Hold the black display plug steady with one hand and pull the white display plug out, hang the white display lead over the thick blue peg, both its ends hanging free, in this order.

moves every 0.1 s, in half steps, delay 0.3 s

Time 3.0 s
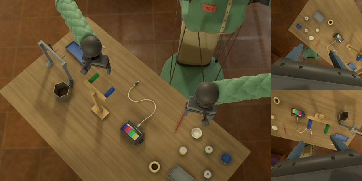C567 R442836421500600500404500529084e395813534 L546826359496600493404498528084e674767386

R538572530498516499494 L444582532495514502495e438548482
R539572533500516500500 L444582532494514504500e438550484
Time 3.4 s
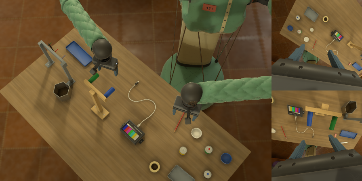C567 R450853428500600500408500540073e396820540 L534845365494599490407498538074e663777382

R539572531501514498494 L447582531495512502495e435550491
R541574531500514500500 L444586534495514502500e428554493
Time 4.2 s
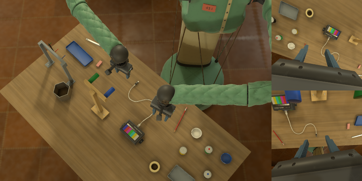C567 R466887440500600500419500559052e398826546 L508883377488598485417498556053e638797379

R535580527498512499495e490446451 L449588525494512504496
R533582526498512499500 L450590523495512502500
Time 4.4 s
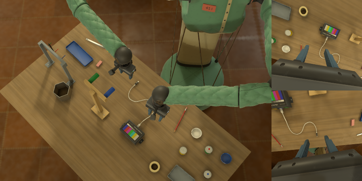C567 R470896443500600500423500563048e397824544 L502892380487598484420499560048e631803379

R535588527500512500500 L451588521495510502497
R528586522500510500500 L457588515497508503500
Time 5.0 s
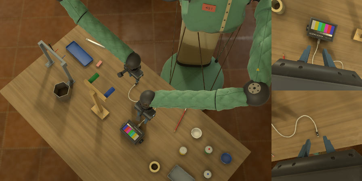C567 R479924450499600500431500572043e395811523 L486923385482597482428500569041e613822384

L499504502
R503496503
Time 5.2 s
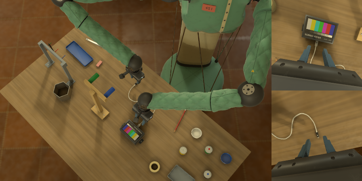C567 R480931451500600500432500573043e395811517 L484929385482597481428500570041e610826385

hold
L504498501
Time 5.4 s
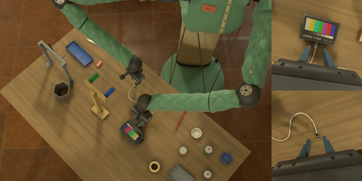C567 R480932451500600499432500573040e395812517 L484930385482597481428500570041e610827385

hold
hold
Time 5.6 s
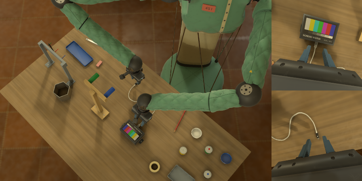C567 R480932451500600499432500573040e395812517 L484930385482596481428500570041e610827385

hold
hold
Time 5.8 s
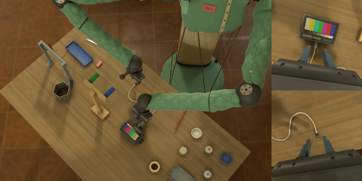C567 R480932451500600499432500573040e395812517 L484930385482596481428500570041e610827385

hold
hold
R503494503 L504494501
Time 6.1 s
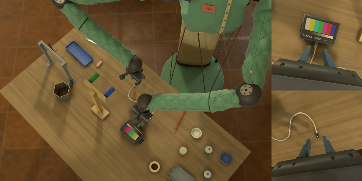C567 R480932451500600499432500573040e395812517 L484930385482596481428500570041e610827385

hold
L503494503
R504496501
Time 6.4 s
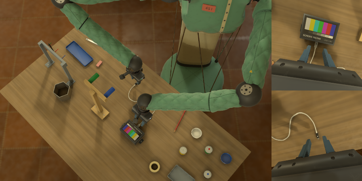C567 R480932451500600499432500573040e395812518 L484930385482596481428500570041e610827385

hold
R504498501500500500493 L502498501500500500492
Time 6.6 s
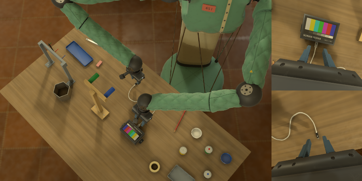C567 R480932451500600499432500573040e395812518 L484930385482597481428500570041e610826385

R502512505502498501500 L501512498
R503532508502496501496e504506467 L500532496502500501489
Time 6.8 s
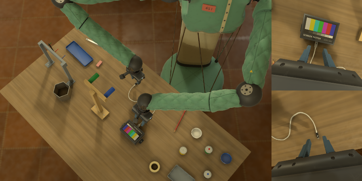C567 R480932451500600499432500573040e395812518 L484930385482596481428500570041e610826385

R504544506500496500500e502514468 L498542495
R504546506500496500500e504520469 L496542494
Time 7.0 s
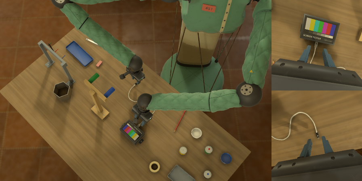C567 R480933451500600500431500573033e395812516 L484931385482597481428500570041e610827385

R503536503e503520477 L495532496
R501524503 L499522497
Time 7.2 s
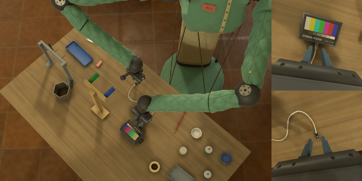C567 R481938452500600500430500572031e396813513 L484936384482597482428500570030e609831386

R503512503 L501510498
L502502501
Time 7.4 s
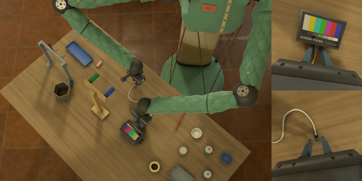C567 R481942452500600500430500571031e396816511 L483940383482597482428499570030e608833387

hold
R502498501500500500470 L504498501500500500470
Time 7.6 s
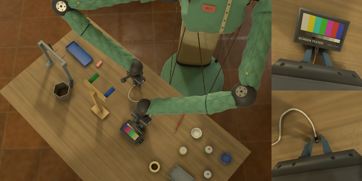C567 R481944452500600500430500571031e396816509 L482942383482597482428500570030e608835388

hold
hold
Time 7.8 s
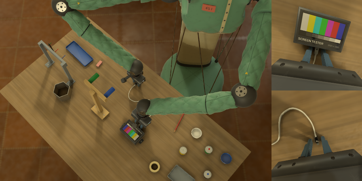C567 R481944452500600500430500571031e396816509 L483942383482597482428500570030e608835388

R501496503 L501496503
hold
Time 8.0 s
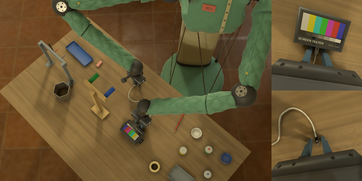C567 R481945452500600500430500571029e396816509 L483942383482597482428500570029e608835388

hold
hold
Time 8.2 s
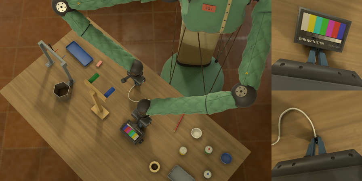C567 R481944452500600500430500571010e396816509 L483942383482597482428500570010e608835388

hold
L506496507
L512496513
L521496523
L529496531
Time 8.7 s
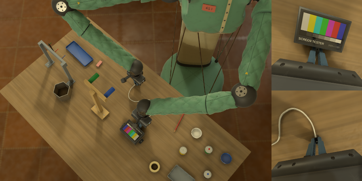C567 R481944452500600500430500571010e396816510 L483942383482597482428500569010e608835388

L528496528
L520496519
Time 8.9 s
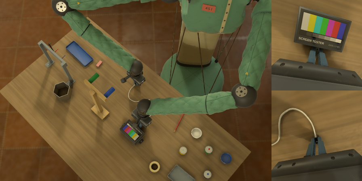C567 R480945452500600500430500571010e396816510 L484942384482597481428500569010e609834387

L513498511
hold
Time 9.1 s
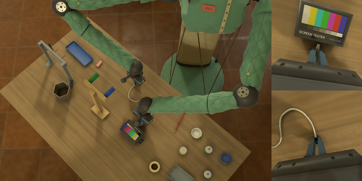C567 R481944452500600500430500571010e396816510 L487942387482597482428500570010e611834386

hold
hold
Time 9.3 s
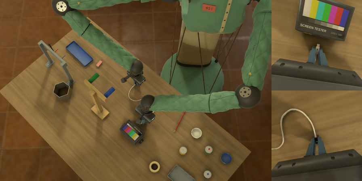C567 R481944452500600500430500571010e396816509 L488942389482597482428500570010e612834386

R501478503e498504521 L501466503
R497458503497498501500e495498545 L501436503500498500500
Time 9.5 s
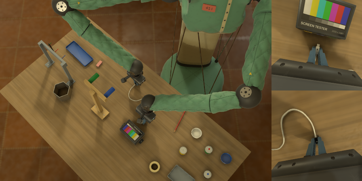C567 R481944452500600500430500571010e396816509 L489942389482597482428500570010e612834386

R488446508497496503500e497496561 L500414504500492500500
R478442506494492504500e496492574 L499400504500484500500
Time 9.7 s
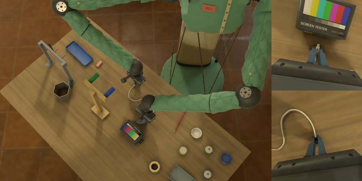C567 R481944452500600500430500571010e396817512 L488942389482597482428500570010e612832386

R468446509491490505500 L496394505500480500500
R460452508489488506500 L496392505500476500500
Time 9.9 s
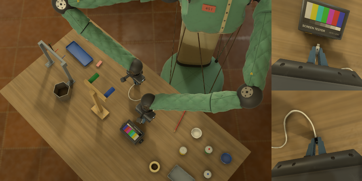C567 R480939452500600499429500570010e395816519 L488934389482597482427500569010e613826384

R458454509489488506500 L494392504500472500500
R453458509486486507500 L494394504500470500500
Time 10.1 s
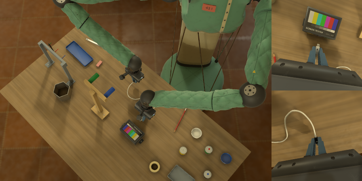C567 R477933453498600497427501568010e395815528 L488923389483597480423499563010e614820384

R451458510486484509500 L494392504500468500500
R451460510486486507500 L495394507498468499500
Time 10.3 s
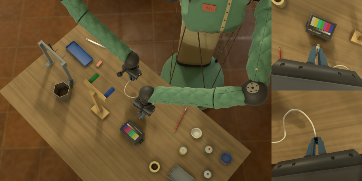C567 R472928454496600493423502564010e396813538 L487911390485597479417499556010e614814383

R449460510486486507500 L495390507498468499500
R450460512486484509500 L495394507501468498500
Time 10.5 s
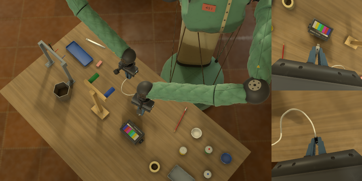C567 R466924455494599487420503560010e397811549 L486900390488597477411499546010e613808383

R448460512486484509500 L494392504500466500500
R448460512486484509500 L493392506500466500500
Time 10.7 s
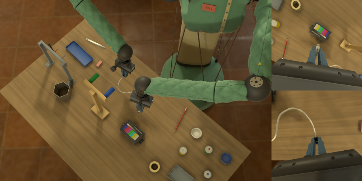C567 R461919456492598482417504555010e399809559 L485888391490596475406499535010e612801384

R451460510486486507500 L495396507500468500500
R449460510486486507500 L493392506500468500500
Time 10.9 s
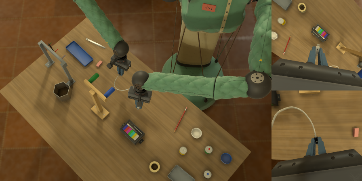C567 R455915457490597476413504550010e402806569 L485877391494597475403500522010e610794385

R446460506484484509500e532482565 L490392503500466500500
R442460500484484509500e529482561 L486396497500466500500
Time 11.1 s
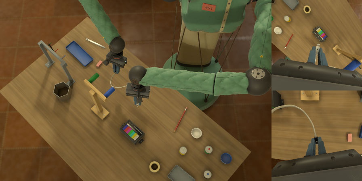C567 R449911458489595471410503544010e406804578 L484866392497597474401500510010e609789386

R432464486484484509500e520486536 L472406483500464500500
R425470468486484509500e504488510 L458422466500466500500
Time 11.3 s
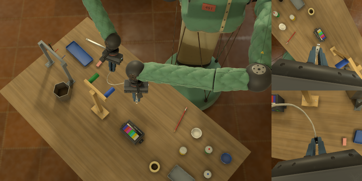C567 R443907459488593465408503539010e410801586 L483855392500597474400500498010e607783388

R420478451486486507500e491494484 L443446449498470499500
R428488443489488506500e482506465 L440470444498476499500
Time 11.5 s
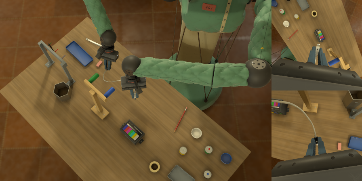C567 R437903458488590459406503533010e413799591 L481844391503597474401500485010e603778390

R445492450491492505500 L451484450497482501500
R463492464494496504500 L467492465499490502500
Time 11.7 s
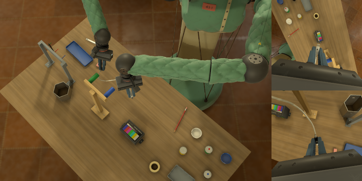C567 R428900454488588454404501527010e412798591 L475836387507597476404500472010e596776394

R485492483497498503500 L487494484499496502500
hold
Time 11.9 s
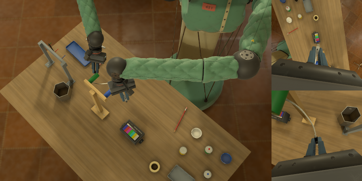C567 R420900447488586450403500523010e411799588 L468834380510597476407501464010e589776397

R505494504
hold
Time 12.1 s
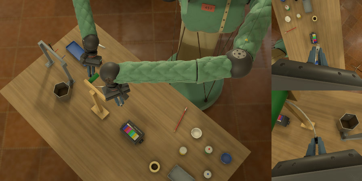C567 R416900444488585448402500522010e410799586 L464834377510597477408500461010e587777398

hold
hold
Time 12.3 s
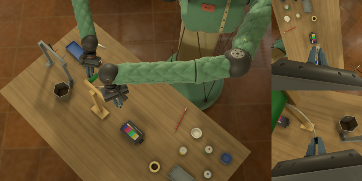C567 R416900444488585448402500522010e410799587 L465833377510597476408500461010e588777398

R500500500 L497500501
R500500500 L499500502
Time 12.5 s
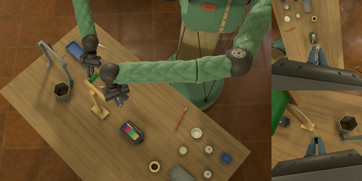C567 R417899444488585448402499522010e410799586 L465833377510597476408500461010e587777398

hold
hold
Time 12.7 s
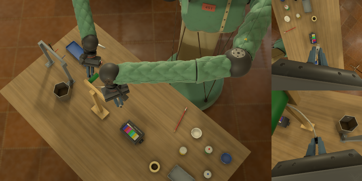C567 R416900444488585448402500522010e410799586 L465834376510597476408500461010e587777398

L504496501
hold
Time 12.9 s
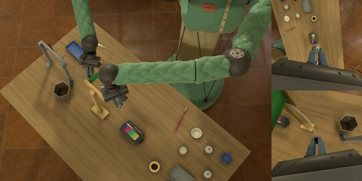C567 R416900443488585448402500522010e410799586 L464834376510597476408500461010e587777398

hold
R505504498498500499500 L511518494504496501500
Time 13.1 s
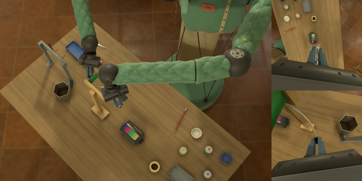C567 R416900443488585448402500522010e410799586 L464834376510597476408500461010e587777398

R510510496496500500500 L521540485511492504500
R514516493493498501500 L529558475516490509500
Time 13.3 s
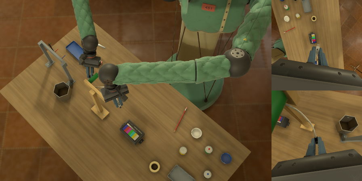C567 R416900443488585448402500522010e410799586 L464834376510597476408500461010e587777398

R516520491493498501500 L533568470517490511500
R517522490490498503500 L535578471520488510500
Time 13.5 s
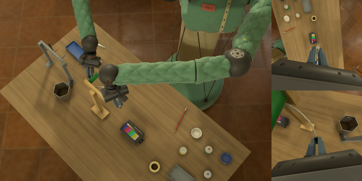C567 R416901443488584447402500522010e409800585 L465837375510597478409500459010e589781396

R516522487488500502500 L532584474522486511500
R516524487488500502500 L527590481521486513500
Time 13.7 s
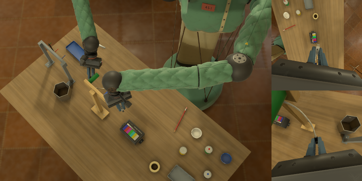C567 R418903442488583445402500521010e409802584 L468844372507599485410500456010e593787392

R517524485490498503500e486532475 L522592487522486515500
R517522483490498503500 L516594493522486515500
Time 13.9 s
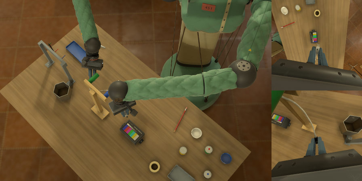C567 R419906440488581442402500521010e408804583 L472854368504600493413500451010e598795389

R519522480491498501500 L510598502522486515500
R521522478491498501500 L503598510521484517500
